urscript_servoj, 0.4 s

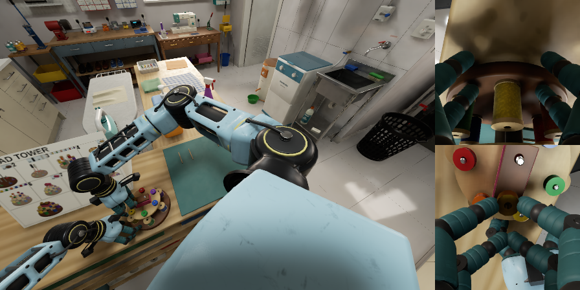R joints 84 22 -104 89 84 -73 -91, 465 -50 132, 0 0 -100, -94 34 0, 13, tips 18 -14 130, 19 15 130, -19 5 127, -19 -5 127. L joints 76 19 -117 77 -81 41 47, 457 6 26, -3 -35 -94, 99 -10 0, 60, tips 19 38 131, 19 -38 131, -19 -38 131, -19 37 131. Torso joints 889. Base. Head -60 50. Camera 90 -66 684, 32 -55 -77, -86 -51 0
servoj([1.4651, 0.3766, -1.8213, 1.5508, 1.4740, -1.2787, -1.5942]) # right
rq_move(224) # right
set_thumb([0.018, -0.014, 0.130]) # right
set_index([0.019, 0.015, 0.130]) # right
set_middle([-0.019, 0.005, 0.127]) # right
set_ring([-0.019, -0.005, 0.127]) # right
servoj([1.3278, 0.3240, -2.0357, 1.3480, -1.4187, 0.7069, 0.8241]) # left
rq_move(119) # left
set_thumb([0.019, 0.038, 0.131]) # left
set_index([0.019, -0.038, 0.131]) # left
set_middle([-0.019, -0.038, 0.131]) # left
set_ring([-0.019, 0.037, 0.131]) # left
set_torso([0.889])
set_base([0.000, 0.000, 0.0000])
set_head([-1.0412, 0.8813])

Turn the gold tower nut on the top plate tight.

servoj([1.4524, 0.3996, -1.7983, 1.5171, 1.4719, -1.2919, -0.6368]) # right
rq_move(254) # right
set_thumb([0.019, 0.000, 0.125]) # right
set_index([0.019, -0.008, 0.120]) # right
set_middle([-0.019, -0.006, 0.121]) # right
set_ring([-0.019, 0.007, 0.121]) # right
servoj([1.3198, 0.3100, -2.0400, 1.3276, -1.4195, 0.7116, 0.8228]) # left
rq_move(118) # left
set_middle([-0.019, -0.030, 0.131]) # left
set_ring([-0.019, 0.035, 0.132]) # left
set_torso([0.888])
set_head([-1.0399, 0.8810])
